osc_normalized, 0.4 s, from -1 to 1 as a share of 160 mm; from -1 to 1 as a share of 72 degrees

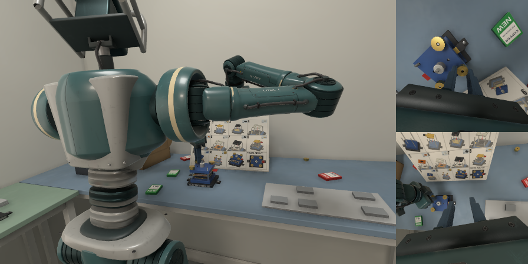R 423 -258 305, 46 11 -88, 21 -98 -1, 36. L 454 -65 93, -1 0 -100, 79 61 0, 23. Base. Camera -408 -415 419, 91 36 -20, 35 -93 -8

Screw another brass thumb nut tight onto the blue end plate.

[0.000, 0.000, 0.000, 0.000, 0.000, 0.000, 0.35, 0.000, 0.000, 0.000, -0.002, 0.001, -0.001, 0.30, 0.000, 0.000, 0.000]
